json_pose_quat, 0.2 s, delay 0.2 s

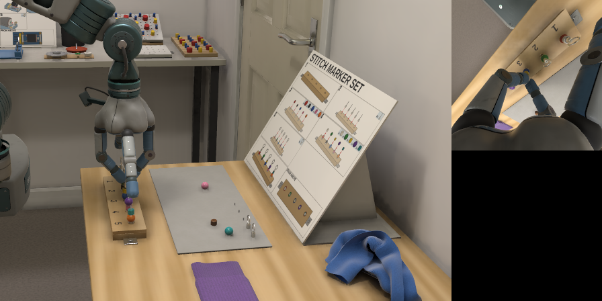R 359 -205 73, 1 0 -100, 100 -3 1, 0, tips 0 -8 157, 126 0 136, 0 8 157, -126 0 136. Base. Camera 204 -1452 580, 26 90 -34, 97 -26 4
{"arm": {"position": [0.359, -0.205, 0.073], "rotation": [0.002, 0.717, 0.697, 0.003], "gripper": 0.000, "thumb": [0.000, -0.008, 0.157], "index": [0.126, 0.000, 0.136], "middle": [0.000, 0.008, 0.157], "ring": [-0.126, 0.000, 0.136]}, "base": [0.000, 0.000, 0.000]}

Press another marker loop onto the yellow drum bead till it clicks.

{"arm": {"position": [0.359, -0.205, 0.069], "thumb": [0.000, -0.008, 0.156], "middle": [0.000, 0.009, 0.156]}}
